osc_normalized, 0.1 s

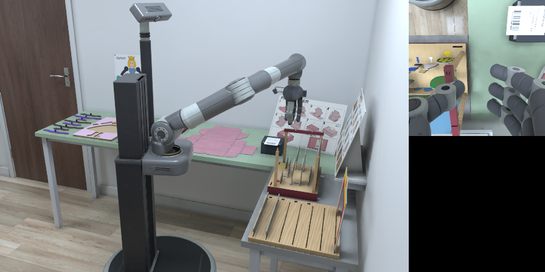R 654 255 267, 1 0 -100, 30 96 1, 35, tips 0 -30 176, 30 28 178, 0 28 178, -30 28 178. Base. Camera 389 -1636 858, -9 93 -35, 100 10 0

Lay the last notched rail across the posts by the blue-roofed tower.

[-0.118, 0.091, -0.001, -0.003, -0.004, -0.047, 0.54, 0.000, 0.000, 0.000, 0.000, 0.000, 0.000, 0.000, 0.000, 0.000, 0.000, 0.000, 0.000, 0.000, 0.000, 0.000]
